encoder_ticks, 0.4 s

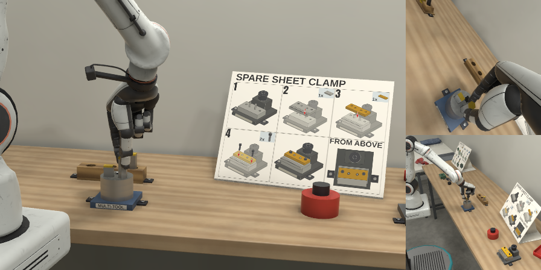R joints 25 5 128 40 45 -111, 509 -77 109, -3 -2 -100, 82 57 -4, 4, tips 21 49 177, 23 83 178, 10 65 89, -14 60 79, -31 59 72. Torso joints 552. Camera -762 -576 479, 95 24 -23, 25 -97 2
2328,2110,3509,2500,2564,788,4,21,49,177,23,83,178,10,65,89,-14,60,79,-31,59,72,552

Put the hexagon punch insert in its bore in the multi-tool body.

2329,2133,3519,2543,2539,749,0,23,60,174,24,71,174,10,65,89,-14,60,79,-30,59,73,552
